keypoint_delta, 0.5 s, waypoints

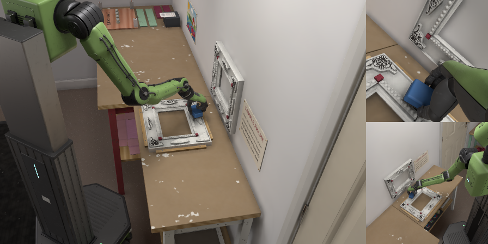R 105 1108 1412, 1 100 0, 92 -1 40, 38, tips 15 20 124, 24 73 125, 6 73 125, -11 43 56. Base. Camera 1171, 2 64 77, 100 -3 0

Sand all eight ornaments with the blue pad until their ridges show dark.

R502512479513500508487501493t506547479i497475492m499477491r500500500 B500500500
